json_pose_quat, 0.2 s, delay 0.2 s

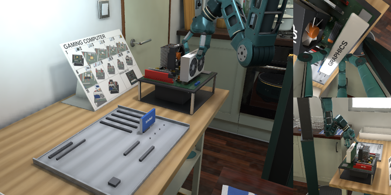R 217 -270 214, 12 7 -99, -84 54 -6, 20, tips 0 -42 152, 5 3 152, -6 4 143. Base. Camera 434 757 488, -1 -91 -41, -100 1 0
{"arm": {"position": [0.217, -0.270, 0.214], "rotation": [0.067, -0.482, 0.874, 0.001], "gripper": 0.020, "thumb": [0.000, -0.042, 0.152], "index": [0.005, 0.003, 0.152], "middle": [-0.006, 0.004, 0.143]}, "base": [0.000, 0.000, 0.000]}

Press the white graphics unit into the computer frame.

{"arm": {"position": [0.217, -0.268, 0.206], "rotation": [0.067, -0.482, 0.874, 0.000], "gripper": 0.006, "thumb": [0.000, -0.001, 0.134], "index": [-0.018, -0.026, 0.124], "middle": [0.003, -0.007, 0.134]}}
